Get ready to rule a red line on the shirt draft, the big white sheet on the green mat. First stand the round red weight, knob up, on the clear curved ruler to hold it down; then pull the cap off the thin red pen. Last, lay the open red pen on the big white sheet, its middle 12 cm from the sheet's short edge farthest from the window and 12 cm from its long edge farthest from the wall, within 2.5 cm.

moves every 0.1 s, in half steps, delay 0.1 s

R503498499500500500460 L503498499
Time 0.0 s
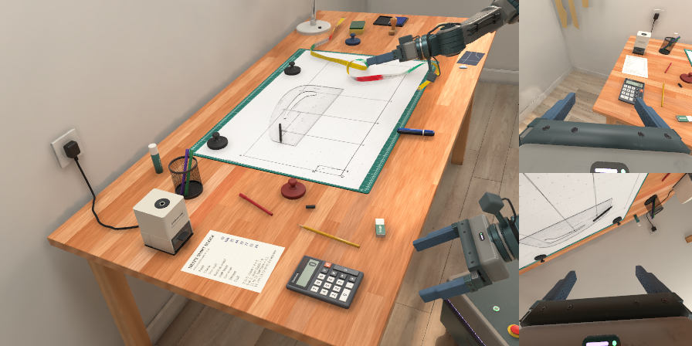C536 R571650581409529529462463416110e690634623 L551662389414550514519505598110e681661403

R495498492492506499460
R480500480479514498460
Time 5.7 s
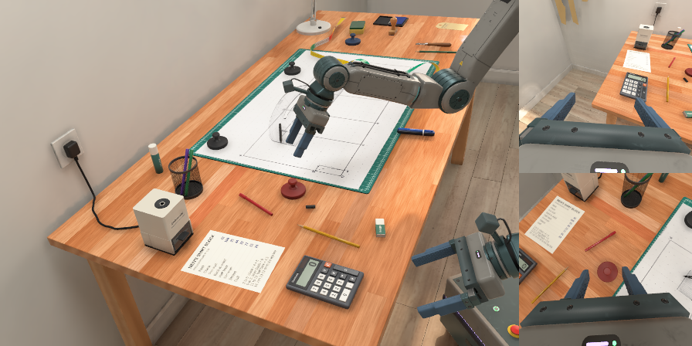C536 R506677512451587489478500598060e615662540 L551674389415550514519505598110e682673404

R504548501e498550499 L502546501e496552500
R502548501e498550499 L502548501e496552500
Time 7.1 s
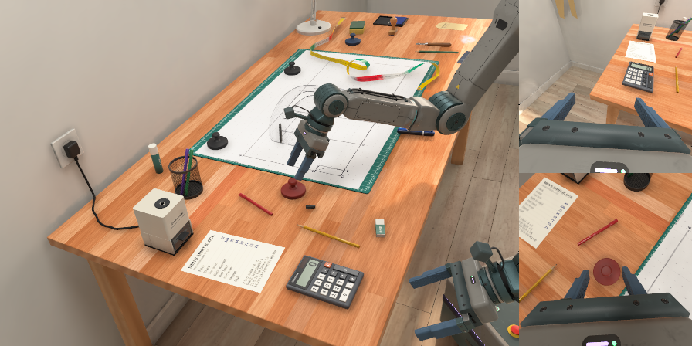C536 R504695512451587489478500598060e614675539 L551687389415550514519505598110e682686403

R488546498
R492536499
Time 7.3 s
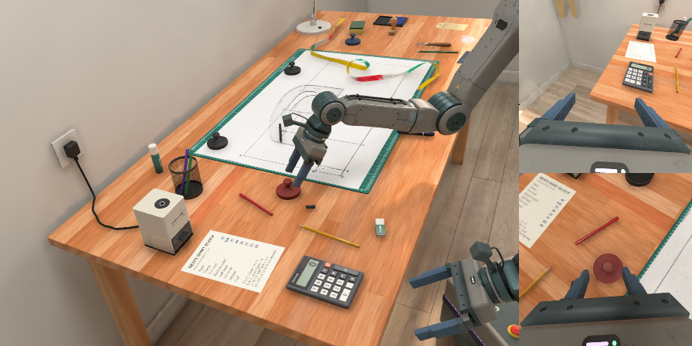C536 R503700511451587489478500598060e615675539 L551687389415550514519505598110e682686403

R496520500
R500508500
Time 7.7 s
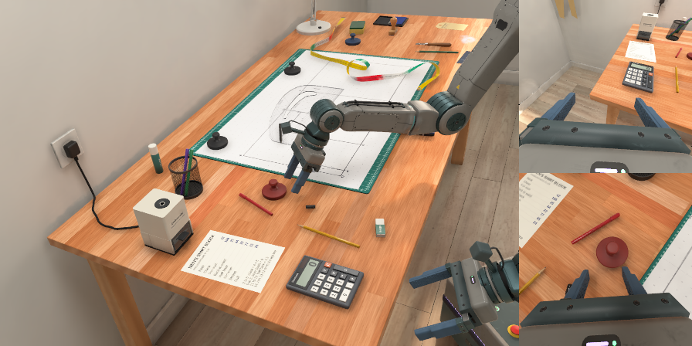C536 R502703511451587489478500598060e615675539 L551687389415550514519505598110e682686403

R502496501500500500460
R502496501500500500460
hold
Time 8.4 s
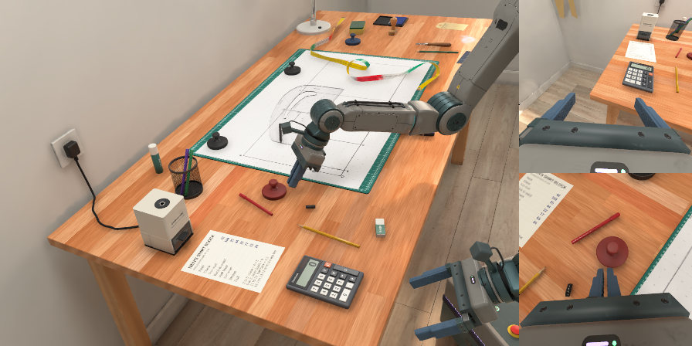C536 R502703511451587489478500598000e615675539 L551687389415550514519505598110e682686403

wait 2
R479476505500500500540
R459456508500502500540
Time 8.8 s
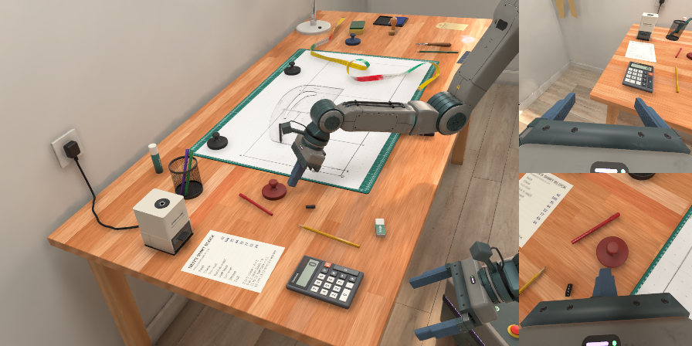C536 R502703511451587489478500598000e614674539 L551687389415550514519505598110e682686403

R444440511499504502540
R449446511500504500540
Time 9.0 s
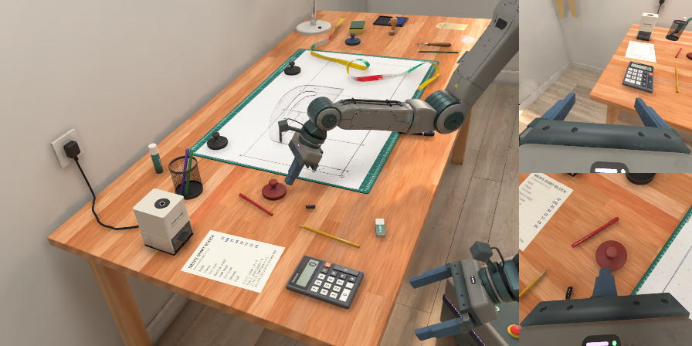C536 R498698512451587489479500598013e609671539 L551687389414550514519505598110e682686403

R465462508500502500537
L502496501
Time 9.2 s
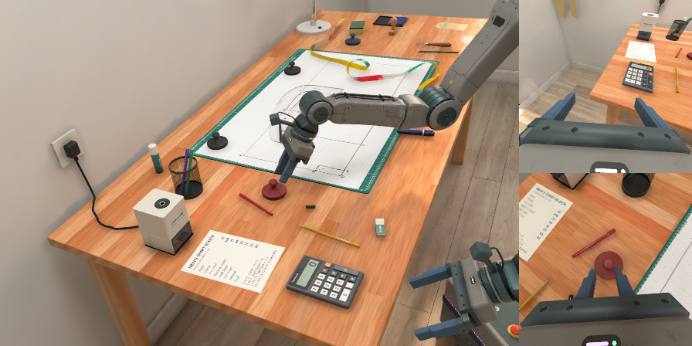C536 R493694512451587490480500598052e605667539 L551687389415550514519505598110e682686403

hold
hold
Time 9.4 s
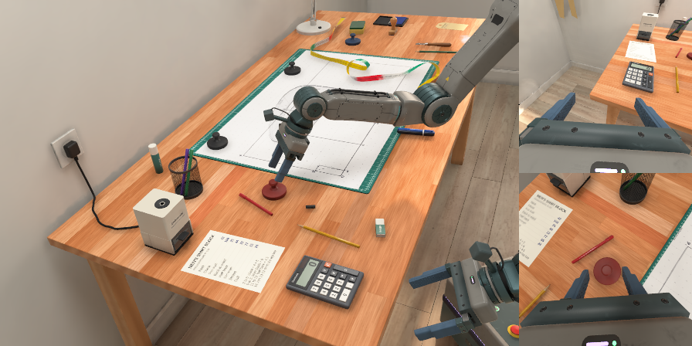C536 R492693513451587490480500598061e604667539 L551687389415550514519505598110e682686403

hold
hold
R494520500
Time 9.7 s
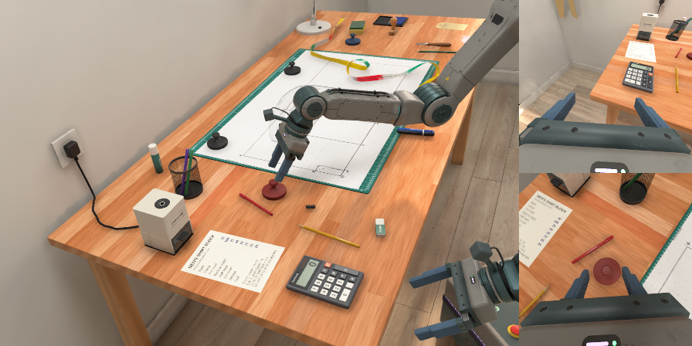C536 R492693513451587490480500598061e604667539 L551687389415550514519505598110e682686403

R488540498
R486552497
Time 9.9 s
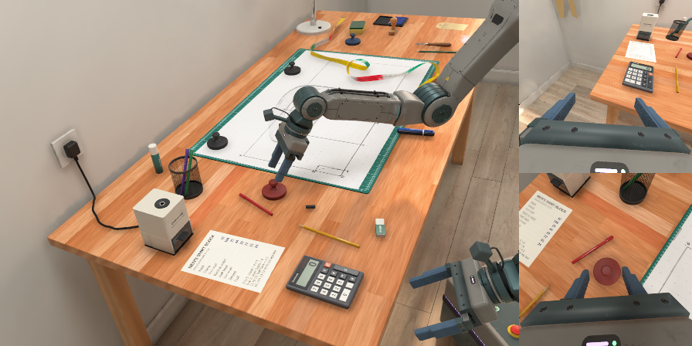C536 R491695513451587490480500598061e604667539 L551687389414550514519505598110e682686403

R488546498
R494528500
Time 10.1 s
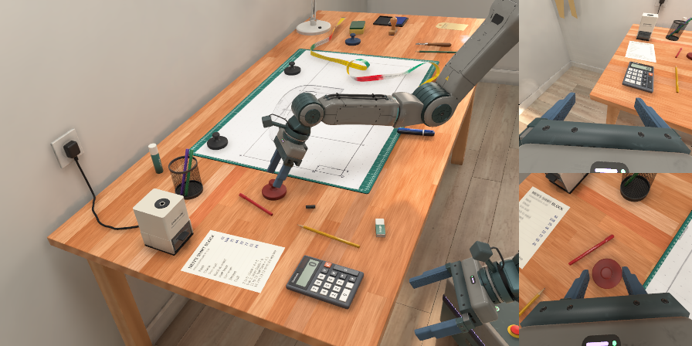C536 R490700512451587490480500598061e604666538 L551687389415550514519505598110e682686403

hold
hold
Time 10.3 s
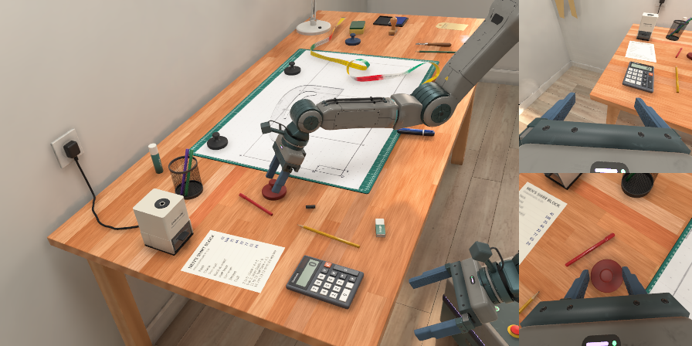C536 R489702512451587490480500598061e604666538 L551687389415550514519505598110e682686403

R502498501499500502460
R502498501499500502460
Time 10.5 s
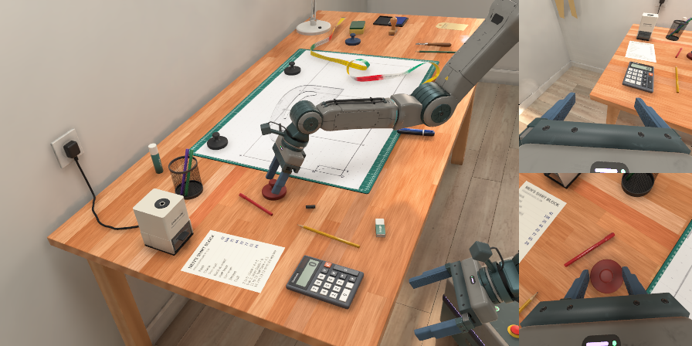C536 R489702512451587490480500598061e604666538 L551687389414550514519505598110e682686403

R502498501500500500460
hold
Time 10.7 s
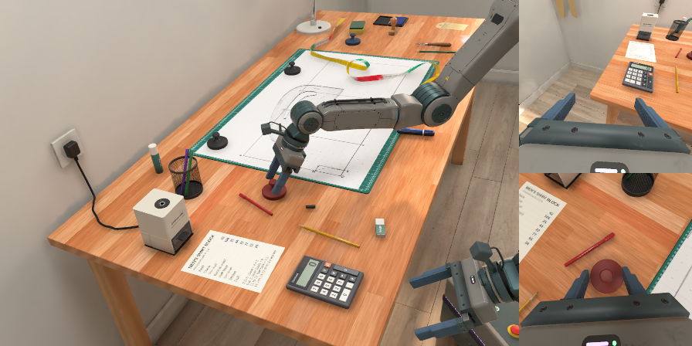C536 R489703512451586490480500598057e604666538 L551687389415550514519505598110e682686403

R502496501500500500460
R502496501500500500475
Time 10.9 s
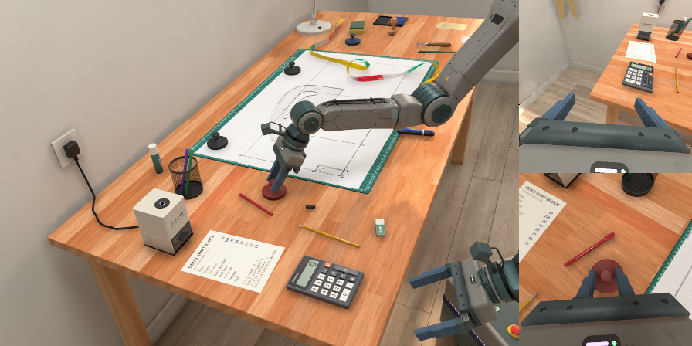C536 R489703512451587490480500598026e604666538 L551687389415550514519505598110e682686403

hold
hold
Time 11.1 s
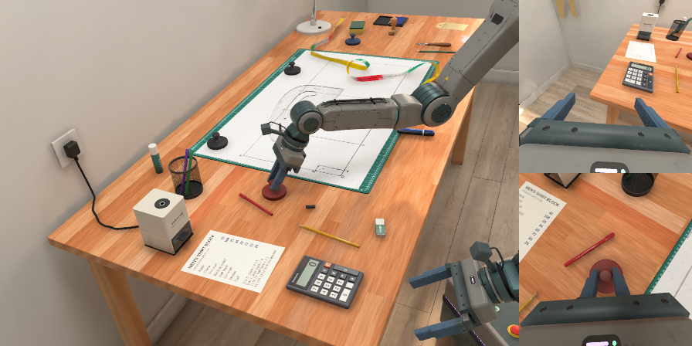C536 R489703512451587490480500598026e604666538 L551687389415550514519505598110e682686403

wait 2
R501468503500502500500
R503438510500504500500
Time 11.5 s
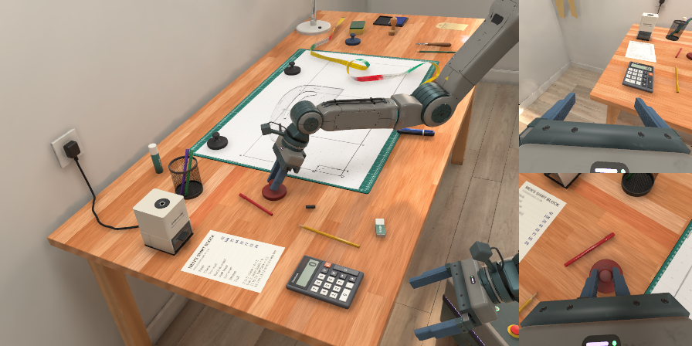C536 R489703512451587490480500598025e604666538 L551687389415550514519505598110e682686403

R512414537499510502500
R525414569499516502500
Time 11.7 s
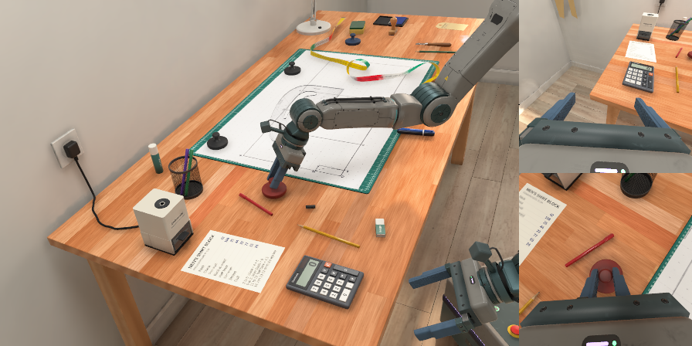C536 R489697513451587491481500598025e603666539 L551687389415550514519505598110e682686403

R538436602499520502500
R540458620500522500500
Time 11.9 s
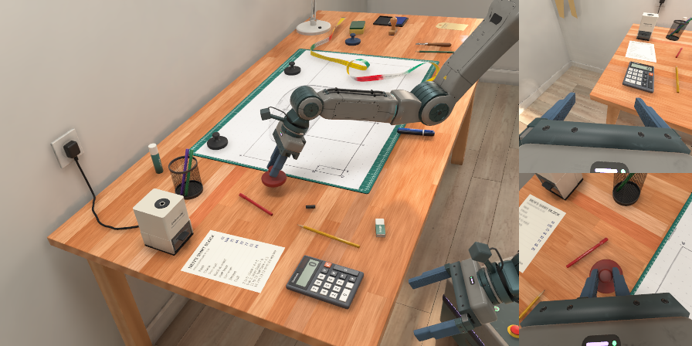C536 R491690519450586493486500599025e604667545 L551687389415550514519505598110e682686403

R543480628500522500500
R543488630500522500500
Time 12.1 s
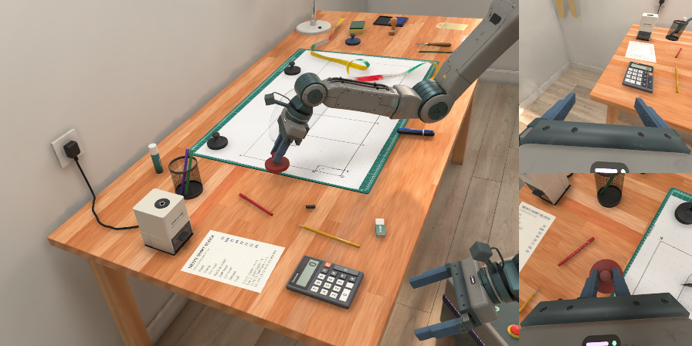C536 R495687530450587496493500600025e607669552 L551687389414550514519505598110e682686403

R545492630500520500500
R545492630500520500500
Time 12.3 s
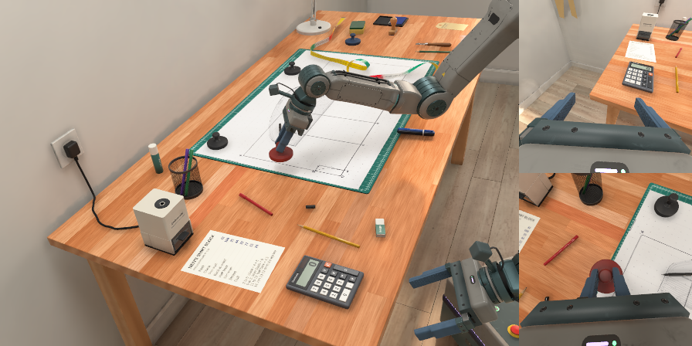C536 R498687541450587499500500600025e610671562 L551687389415550514519505598110e682686403

R545494630502522501500
R545494630502522501500
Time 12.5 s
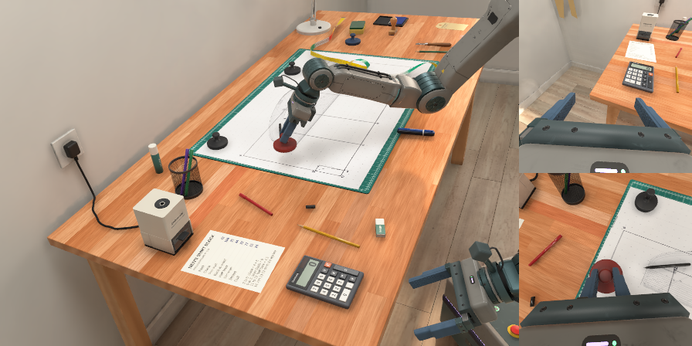C536 R502687553450587502505500600025e613671572 L551687389415550514519505598110e682686403

R545492630502522501500
R545492630500520500500
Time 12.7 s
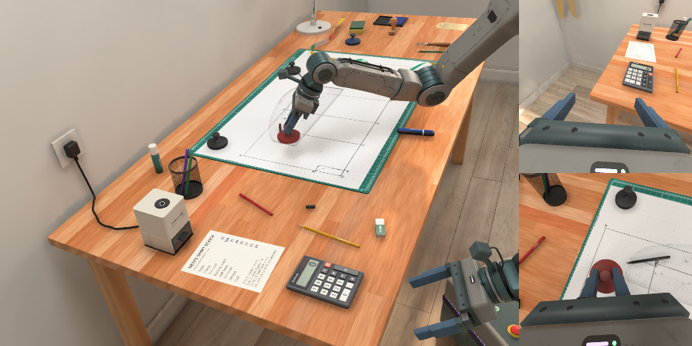C536 R505687564450587506512500599025e617670582 L551687389415550514519505598110e682686403

R545492628500522500500
R545492628500522500500
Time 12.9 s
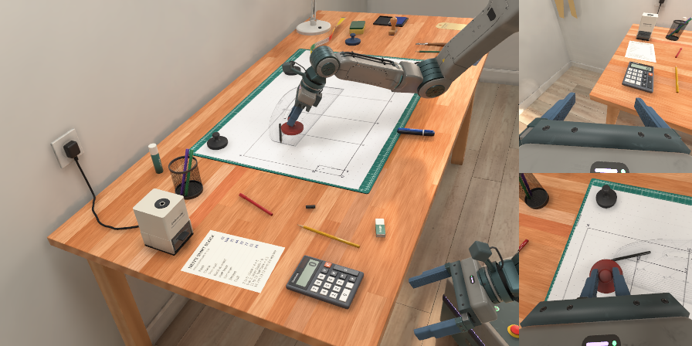C536 R509687576451587509518500598025e620668592 L551687389415550514519505598110e682686403

R545492628500522500500
R547492629502520501500
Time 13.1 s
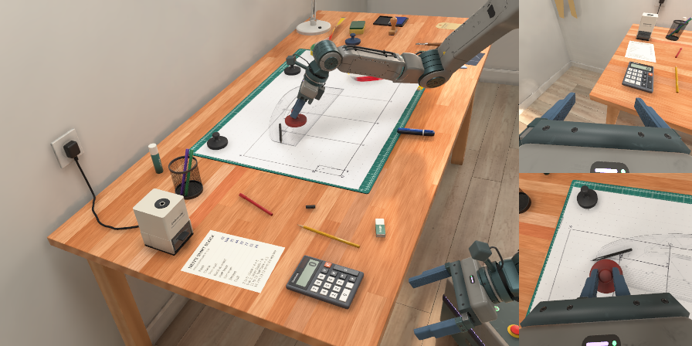C536 R513687587452587512525500597025e625664602 L551687389415550514519505598110e682686403

R545492628502520501500
R546494627502520501500
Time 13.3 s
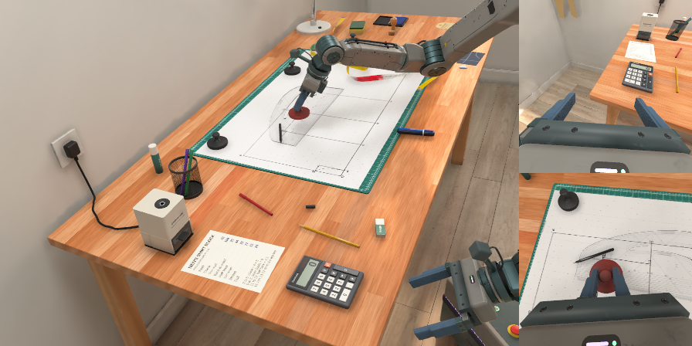C536 R516687598453587516531500595025e629659612 L551687389415550514519505598110e682686403

R543502617500520500500
R538514602500518500500
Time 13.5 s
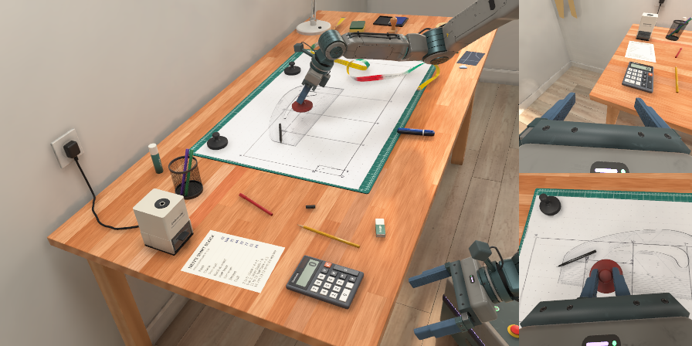C536 R520687609453587519537500593025e634653621 L551687389415550514519505598110e682686403

R528532573500514500500
R518542543502510501500
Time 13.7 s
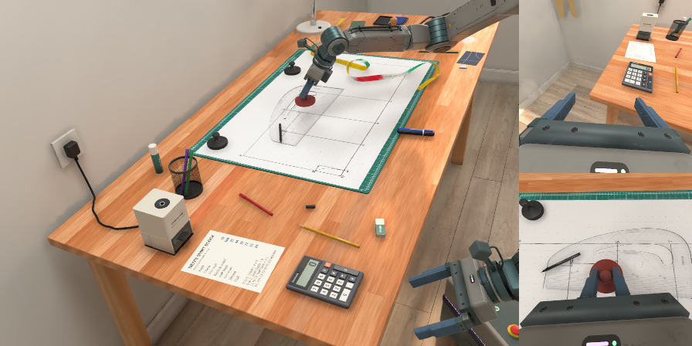C536 R523689618455587521542500591025e637649626 L551687389415550514519505598110e682686403

R509534516
hold
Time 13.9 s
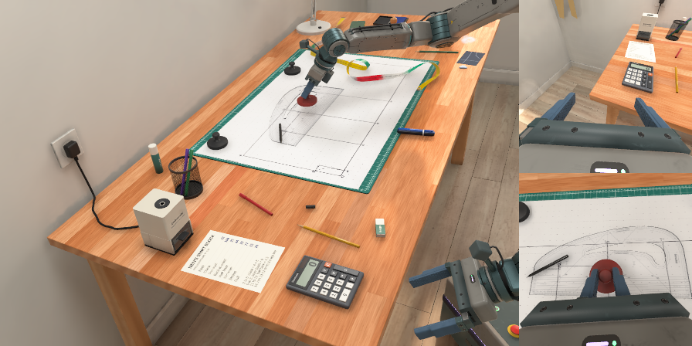C536 R524693622455587522544500590025e638650625 L551687389415550514519505598110e682686403

hold
R505492498
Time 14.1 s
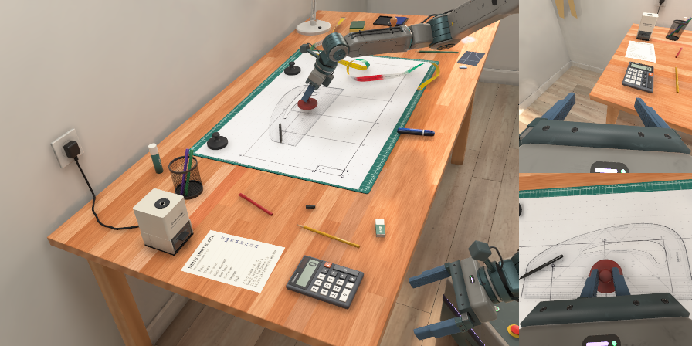C536 R524695622455586523545500590025e638650625 L551687389415550514519505598110e682686403

hold
R503494499
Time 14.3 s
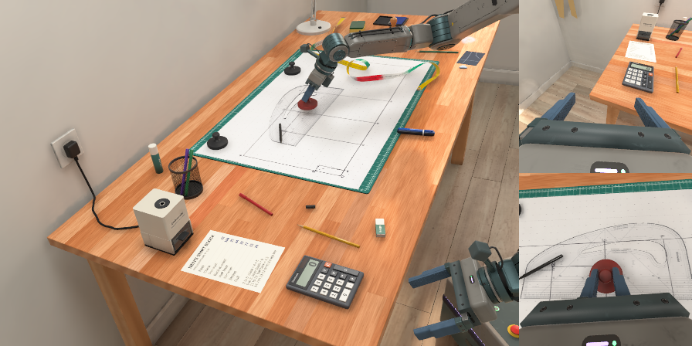C536 R524695622455586523545500590025e638650625 L551687389415550514519505598110e682686403

R503504499
R503516497499500502500
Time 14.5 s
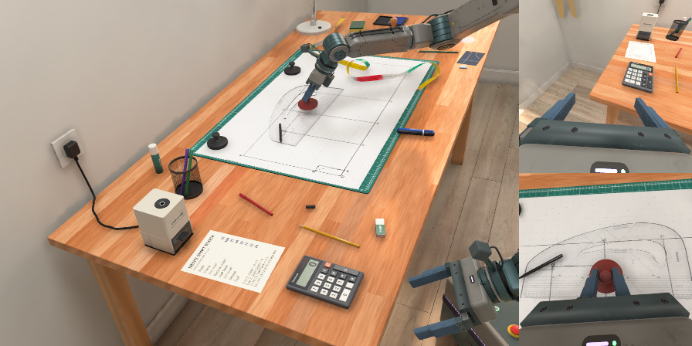C536 R524695622455586523545500590025e638651625 L551687389415550514519505598110e682686403

R503520497
R503518499
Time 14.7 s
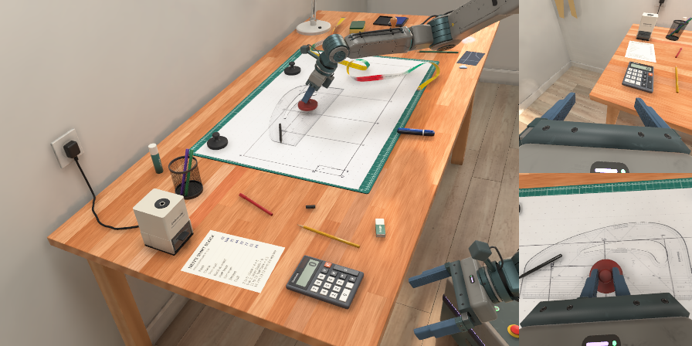C536 R524697622455586522545500590025e639652624 L551687389415550514519505598110e682686403

R503512499
R503508497500500500535
